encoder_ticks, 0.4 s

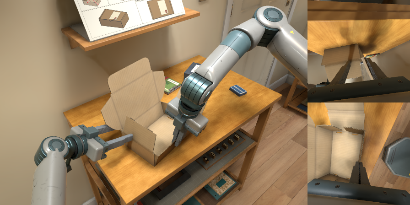R joints 116 16 -107 112 -83 73 2, 551 0 49, 23 0 -97, -97 -1 -23, 3. L joints 78 44 -71 80 135 -62 113, 704 122 87, 4 -90 -43, 100 2 5, 67. Torso joints 527. Base. Camera 224 455 668, 54 -57 -62, -74 -67 -3
3370,2228,832,3317,1104,2880,2071,3,2935,2546,1241,2957,3582,1338,3333,67,527,0,0,2048

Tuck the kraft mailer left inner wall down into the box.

3331,2225,855,3200,1228,2929,1936,0,2937,2555,1243,3014,3568,1373,3362,58,527,0,0,2048
